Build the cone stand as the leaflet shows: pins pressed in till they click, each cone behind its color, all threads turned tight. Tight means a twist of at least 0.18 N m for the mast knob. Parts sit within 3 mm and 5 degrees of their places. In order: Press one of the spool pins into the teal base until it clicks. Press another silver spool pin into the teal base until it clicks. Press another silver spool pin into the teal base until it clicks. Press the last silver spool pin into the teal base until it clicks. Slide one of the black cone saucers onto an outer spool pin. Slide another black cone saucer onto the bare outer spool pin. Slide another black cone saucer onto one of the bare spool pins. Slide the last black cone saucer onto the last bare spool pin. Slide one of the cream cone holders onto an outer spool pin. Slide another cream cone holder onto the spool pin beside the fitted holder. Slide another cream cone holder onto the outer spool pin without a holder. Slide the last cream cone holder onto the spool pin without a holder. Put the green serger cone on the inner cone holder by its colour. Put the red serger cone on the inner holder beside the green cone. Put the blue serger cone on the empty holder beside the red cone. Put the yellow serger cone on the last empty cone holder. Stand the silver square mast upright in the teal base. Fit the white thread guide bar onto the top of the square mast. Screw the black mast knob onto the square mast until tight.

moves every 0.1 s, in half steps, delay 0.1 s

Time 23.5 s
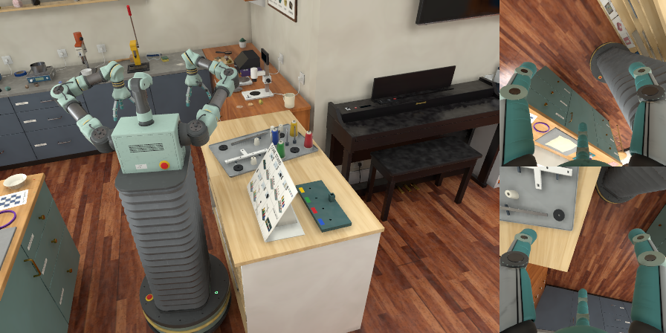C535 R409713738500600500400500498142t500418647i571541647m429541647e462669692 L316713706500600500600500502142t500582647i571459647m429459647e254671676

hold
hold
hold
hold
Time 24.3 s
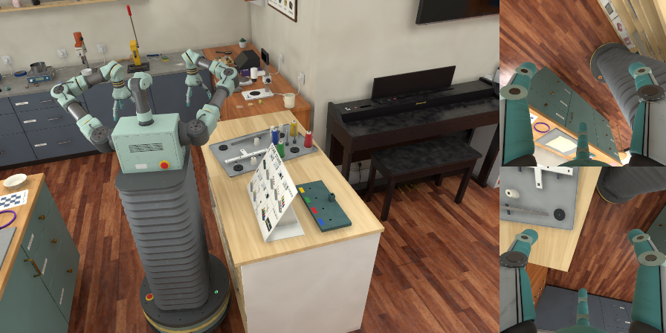C535 R410714738500600500400500498141t500422647i568539647m432539647e462669693 L316713707500600500600500502142t500582647i571459647m429459647e255671677

R569524492t500509499i491495499m509495499
R573526493t500506500i491495500m509495500
R575528494t500505500i490494500m510494500
R575528494t500506500i490494500m510494500
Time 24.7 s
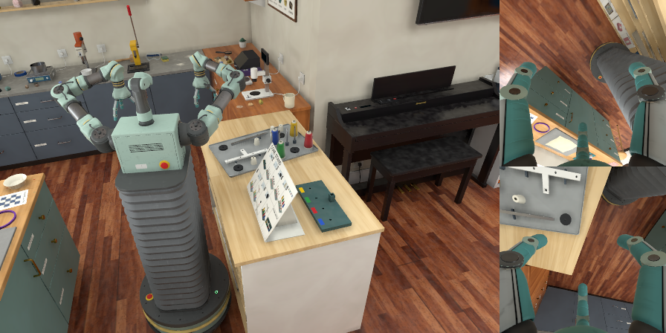C535 R421718737500600500400500498112t500434647i555532647m445532647e470672690 L316713707500600500600500502142t500582647i571459647m429459647e255671677

R575528494t500507500i490494500m510494500
R575528494t500508500i490494500m510494500
R575528494t500508500i490494500m510494500
R573528493t500508500i490494500m510494500
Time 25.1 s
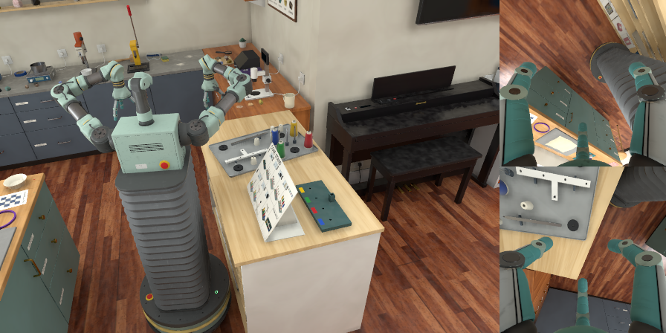C535 R433723737500600500400500498087t500443647i542524647m458524647e478676686 L316713707500600500600500502142t500582647i571459647m429459647e255671677

R572528494t500508500i489494500m511494500
R572528494t500508500i489494500m511494500
R573528496t500511500i489494500m511494500
R575528494t500512500i489494500m511494500
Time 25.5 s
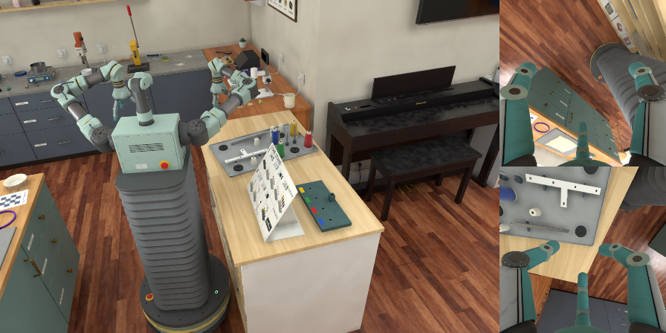C535 R445728737500600500400500498061t500454647i530517647m470517647e485679681 L316713707500600500600500502142t500582647i571459647m429459647e255671677

R575528494t500512500i489494500m511494500
R573528493t500512500i495497500m505497500
R573528493t500513500i496497500m504497500
R572526494t500513500
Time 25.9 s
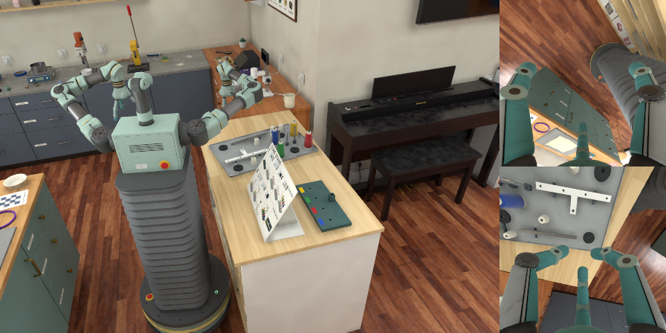C535 R457732736500600500400500498034t500469647i520511647m480511647e491682676 L316713707500600500600500502142t500582647i571459647m429459647e255671677

R572526494t500505498i491495496m509495496
R573526496t500503500i499500500m501500500
R572528494t500502500i501501500m499501500
R572528494
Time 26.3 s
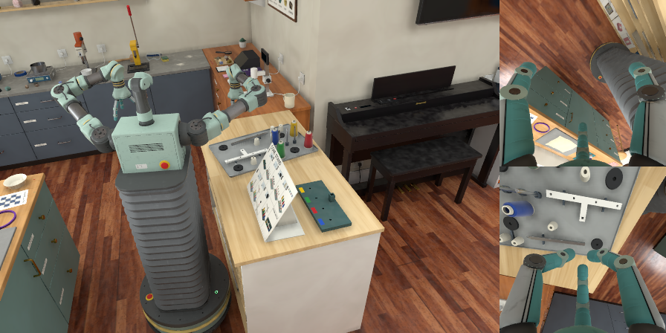C535 R468737736500600500400500498022t500478646i515509646m485509646e495685671 L316713707500600500600500502142t500582647i571459647m429459647e255671677

R572528494
R573528496
R573526493
R573526493
